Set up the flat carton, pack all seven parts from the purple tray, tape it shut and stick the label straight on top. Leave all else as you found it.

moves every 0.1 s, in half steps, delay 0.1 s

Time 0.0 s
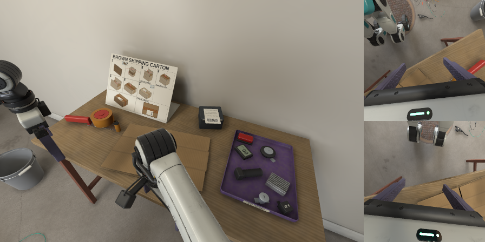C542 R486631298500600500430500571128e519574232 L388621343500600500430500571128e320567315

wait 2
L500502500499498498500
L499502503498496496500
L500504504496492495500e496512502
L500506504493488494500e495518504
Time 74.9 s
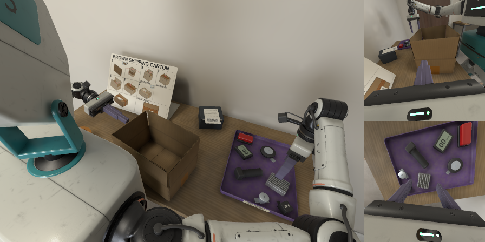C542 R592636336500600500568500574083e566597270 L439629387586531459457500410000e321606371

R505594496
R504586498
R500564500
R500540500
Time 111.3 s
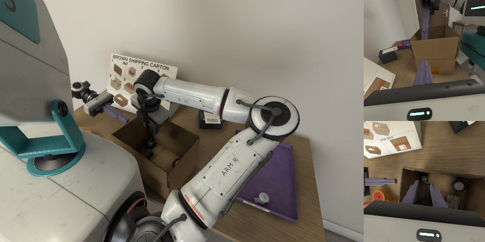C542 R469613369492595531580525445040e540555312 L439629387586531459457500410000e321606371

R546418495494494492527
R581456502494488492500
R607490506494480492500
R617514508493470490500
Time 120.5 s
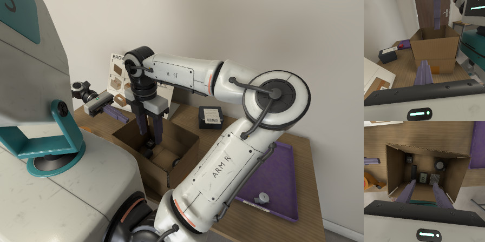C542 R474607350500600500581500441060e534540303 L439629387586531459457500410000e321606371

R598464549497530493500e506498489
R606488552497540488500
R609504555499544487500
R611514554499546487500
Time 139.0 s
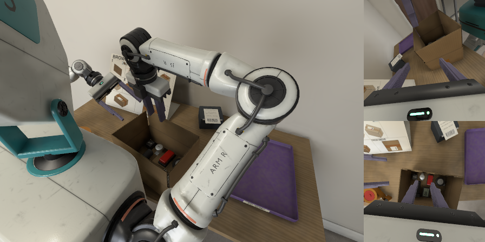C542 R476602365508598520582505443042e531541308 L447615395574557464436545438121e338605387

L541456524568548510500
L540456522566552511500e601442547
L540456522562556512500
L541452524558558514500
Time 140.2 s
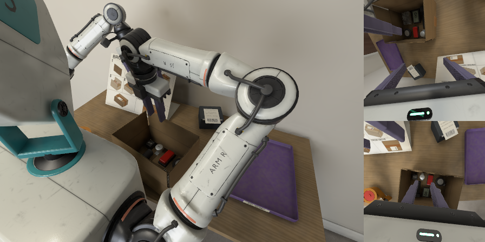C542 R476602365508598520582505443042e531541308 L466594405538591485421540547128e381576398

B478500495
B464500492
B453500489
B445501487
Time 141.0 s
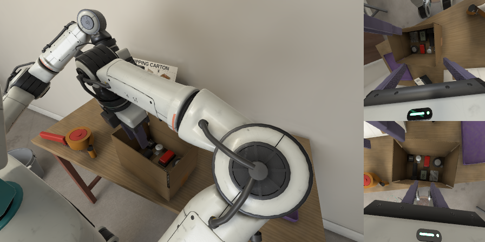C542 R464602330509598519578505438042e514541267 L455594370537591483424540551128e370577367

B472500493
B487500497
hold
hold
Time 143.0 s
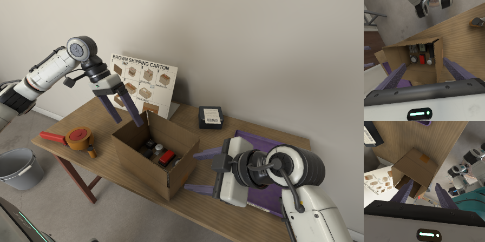C542 R510613316442569544457520412076e540580213 L451610362537591483425540553128e362586362

R496564545483530551500 L505526498
R468562551486522539500 L507526497
R471538533492512521500 L504514498
hold
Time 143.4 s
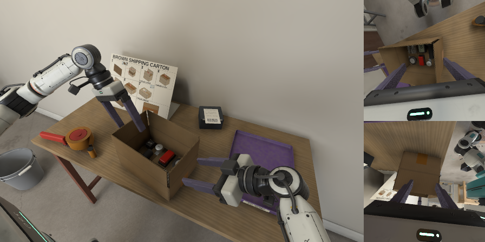C542 R506623324433557547443499418076e542584218 L452614361537591483425540553128e362589363

hold
hold
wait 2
R499500503 L501500502
L503500501
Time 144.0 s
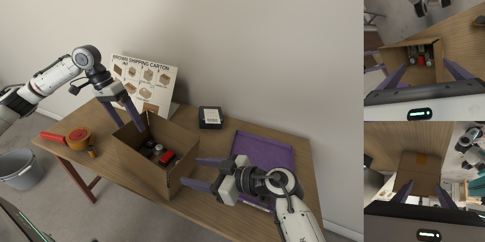C542 R506623324433557547442500418076e542584218 L452614361537591483425540553128e362589363

L503500501
hold
hold
R477500517 L520500487
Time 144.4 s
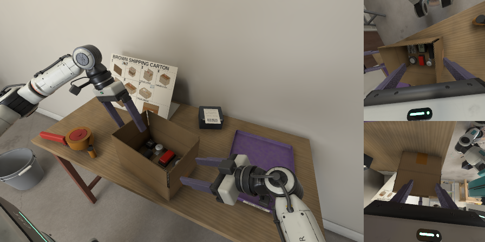C542 R506623324433558547442500418076e542584218 L453614362537591483425540553128e363589363

R456500534499500498500 L541502473
R450506539497500493500 L549508468
R450512535493500490500 L548514466503500501500e541490495
R455522531493500488500e495478548 L548526466504500505500
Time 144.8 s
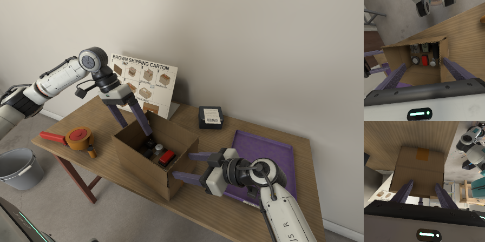C542 R497624331435561546442500418076e542582226 L461615356536592483425539553128e371587362

R459532527491500489500e493476544 L547538467507500510500
R469536520494500492500 L538548472511500515500
R478536514495500493500 L532554477514500518500
R485532511 L523560483516500521500
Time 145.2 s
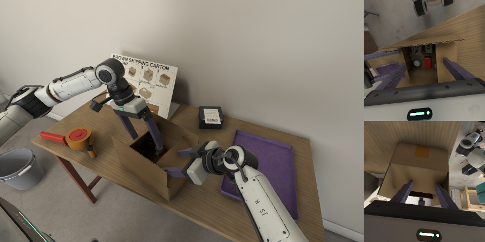C542 R490629336440568543442501418076e540578234 L469624350526596490421527555128e383586359

R488528507497500497500 L517566488517500523500
R492520506499500498500 L510568493517500523500
R500510500 L505566498515500520500
R533482477499502498500 L502544499507500512500
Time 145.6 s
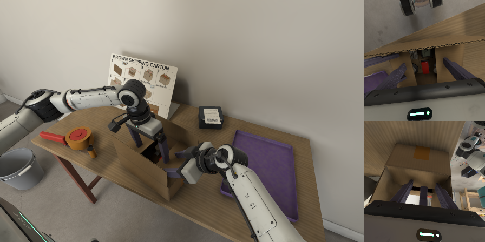C542 R488634337441570541443500418076e540578236 L472637348507600504418504557128e395586354

R570450456497508497460 L502524499502500504500
R592438466496514495460
R601444495495518493460
R602454528495522493500
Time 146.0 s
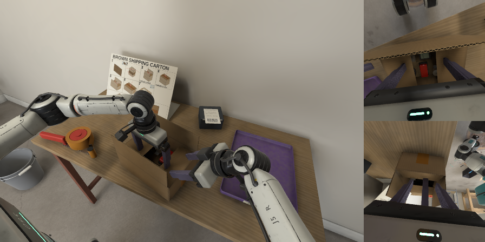C542 R503624331447572544437500423072e540576226 L472640348504600506418499557128e396587354

R595466557494526496460
R581478585494526496460e484472574
R558490603496522495500e478474595
R511498604498516496500
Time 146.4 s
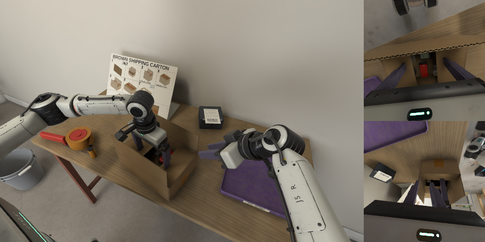C542 R523617348458576550423500436013e537571241 L472640348504600506418500557128e396587354

R461504591499510498500
R430506570
R420508546501500497500
R429508507499494498500
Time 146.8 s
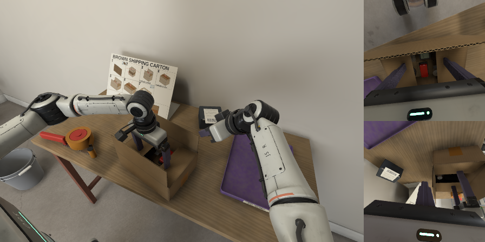C542 R513618362461577551421500439000e532569254 L472640348504600506418500557128e396587354

R442506473499490498500
R452512455499484498500
R453524453497478499500
R457540456495472498500
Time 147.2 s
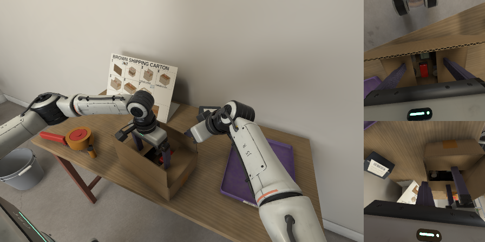C542 R501620356458578546428502431000e534568250 L472640348503600506418499558128e396587354

R462554464493468499500
R474566474494470501500 L500506500
R484570488496474502500 L500498500
R495554498 L497464499501500497500
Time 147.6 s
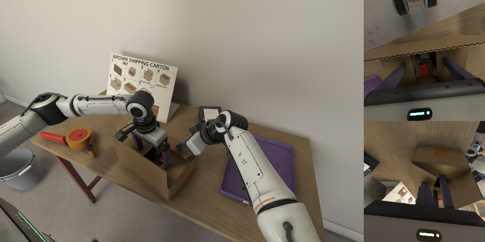C542 R496630350451580535442500419000e534574252 L472640348504600506418500558128e396587354

R501532502500494500500 L493428499503500497500
R501516502 L488404497505500498500e490436493
R501514502 L487394495505500498500e485416487
L481392486507500495500e476410484
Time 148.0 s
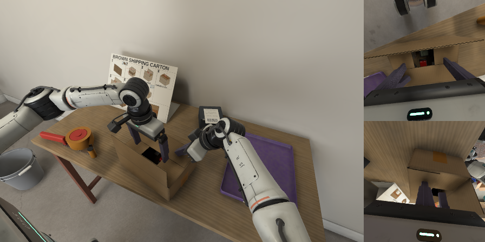C542 R495634350449580533446500416000e535575253 L470623347506599509418500558128e394574352

L473402473507500495500e466410482
L457436447507500495500e455428487
Re499498503 L445476424505500496500e455460498
L441506419505500496500e462480503
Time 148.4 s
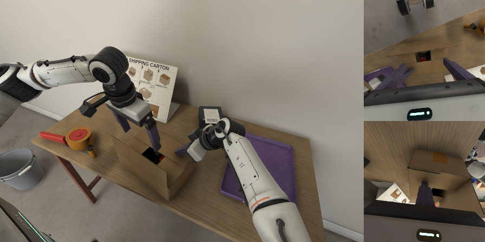C542 R495634350449580533446500416000e534575253 L462606338510598515418500558128e385559350

L450522430
L477546467500500500500
L505562507
L524548535
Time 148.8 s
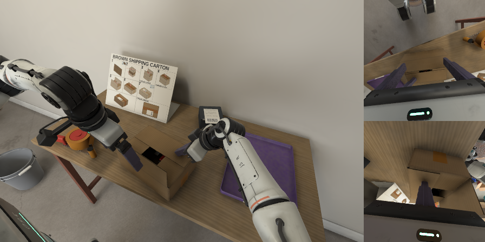C542 R495634350449580533446500416000e534575253 L455613327512598518418500558128e382561352

L535522550
L539510555
L538512553
R503516501 L536524552500500500500
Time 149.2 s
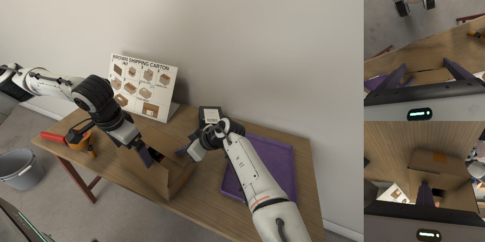C542 R495634350450580533446501416000e534575253 L462618337511598516418500558128e385565353

L532538549498498501500
L527550541497498503500e516522502
L520558531495498504500
L512566519
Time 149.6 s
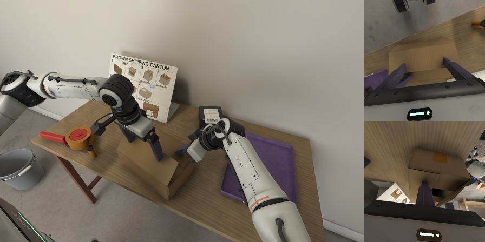C542 R495634350449580533446501416000e534575253 L468625346510599514418500558128e389570354

R502514499499500503500 L507568510497500503500
R507506495509502516500 L501550502
R511496491520504531540 L499530498
R515490485525504537540
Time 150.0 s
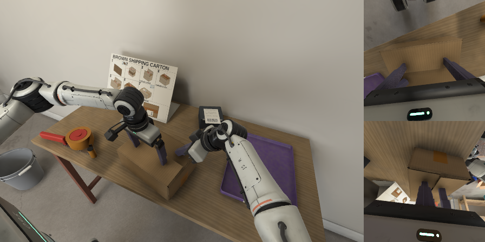C542 R496634350443573538445501417000e538580247 L469635348509599512418500558127e390575355

R515490480524504535540
R510496478520502531540
R505502476516500526540
R505504476514500522540
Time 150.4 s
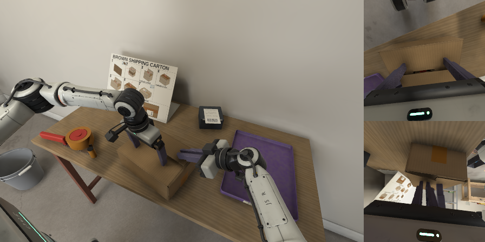C542 R498631345429549550443500418032e542591236 L469635348509599512418500558127e390575355

R505504476515500520540
R504504474513500520529
R502506475514500522500
R502518480513500520500
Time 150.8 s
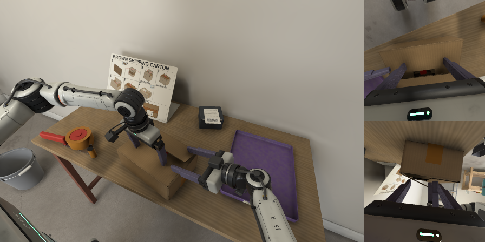C542 R498631340423531555442501418090e542599229 L469635348509599512418500558127e390575355

R500530485511500519500
R499536487509500520500
R500538489508500518500
R501536493
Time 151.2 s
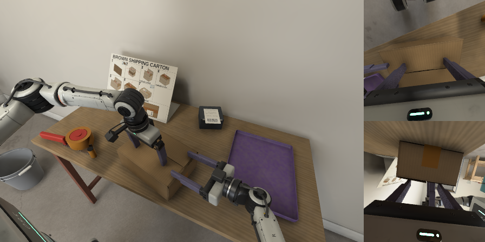C542 R498633338419510558442501419089e541607227 L469635348509599513418500558127e390575355

R500536496497498499500
hold
hold
L499460498
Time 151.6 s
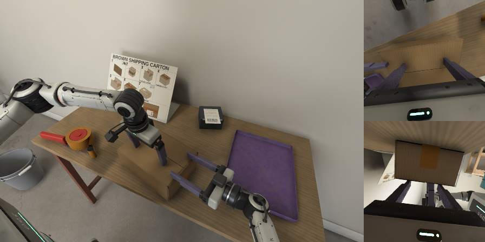C542 R497633337418506557443500418090e541608228 L469635348509599513418500558127e390575355

L493412499496498502460
L471406508497492497460e471454498
L441440519496484495460e436470513
L413476531492472491500e396494528
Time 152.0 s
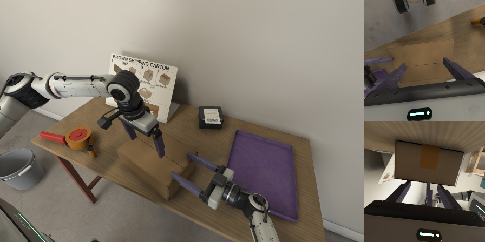C542 R498633337418506557443500418090e541608228 L464620349509599511416502554118e383567355

L395500535487458486460
L388514538483444481477
L387520536478436479500
L387522536474434481500
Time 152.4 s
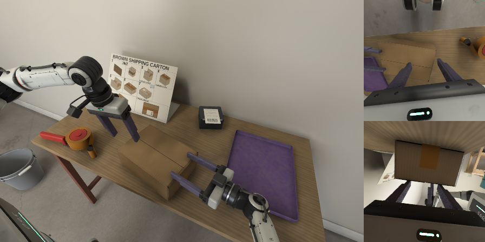C542 R497633337418506557443500418090e541608228 L441620356519598507404518521088e352573359

L387522536472434482500
L388524538470434482500e359544457
L390524537467434484500e367536440
L389524535465436485500
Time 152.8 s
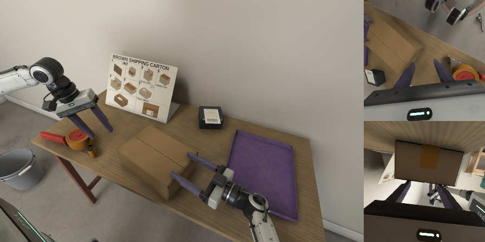C542 R497633337418506557443500418090e541608228 L416624364533594499411531468065e320583350

L389524535464438487500
L390526537462438488500
L390526537460438489500
L389528535458444490500
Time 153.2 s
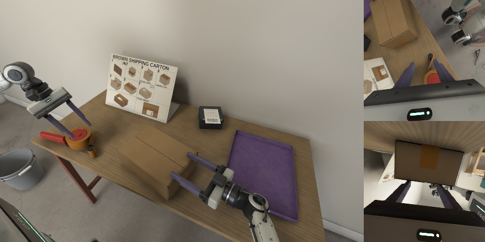C542 R497633337418506557443500418090e541608228 L392629372546589493441524423065e300591333

L390530537461450491500
L390536539469460494500
L399538533478472499500
L439526520487486501500
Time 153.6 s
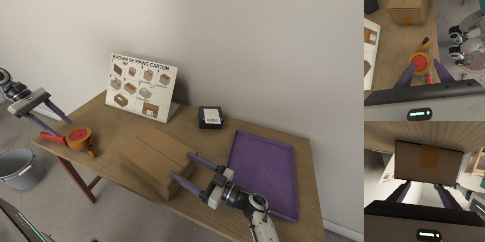C542 R497633337418506557443500418090e541608228 L367636379556582487473503404065e293594323

L480510509496496502500
hold
hold
hold
